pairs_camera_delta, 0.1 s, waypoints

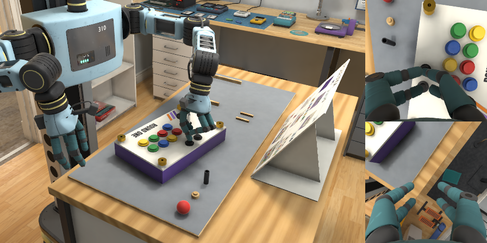R -259 81 873, 17 83 53, 12 51 -85, 44, tips 18 -30 131, 19 30 131, -19 30 131, -19 -30 131. L 22 44 1073, -19 94 27, -84 -30 46, 0, tips 2 -3 131, 19 -13 106, -19 -12 105, -19 13 106. Base. Camera 679, 3 -86 -52

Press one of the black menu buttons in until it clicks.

R: position x=+2 y=+1 z=-1 rotation rx=+0.3 ry=-0.4 rz=-0.3 grip=-1 index index_x=+0 index_y=+0 index_z=+0 ring ring_x=+0 ring_y=+1 ring_z=-1 | L: position x=+25 y=-17 z=+19 rotation rx=+0.5 ry=-0.3 rz=+0.4 thumb thumb_x=-1 thumb_y=+3 thumb_z=+2 index index_x=+0 index_y=+0 index_z=+0 middle middle_x=+0 middle_y=+0 middle_z=+0 ring ring_x=+0 ring_y=+0 ring_z=+0 | base forward=+0 left=+0 turn_left=+0.0
